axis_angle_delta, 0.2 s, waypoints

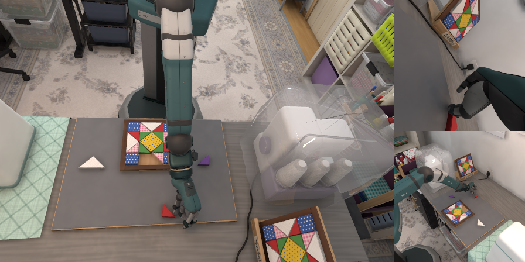R 756 296 35, 47 -14 -87, 64 73 23, 20, tips 15 22 124, 15 72 125, 6 43 74. Base. Camera 937 280 782, -56 -1 -83, -23 96 14

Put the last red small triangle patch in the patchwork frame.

position: 1.7 -0.6 0.0; rotation: -0.67 0.48 0.57 0.4; gripper: 2.0; thumb: 0.0 0.0 0.0; index: 0.0 0.0 0.0; middle: 0.0 0.0 0.0
base: 0.0 0.0 0.0
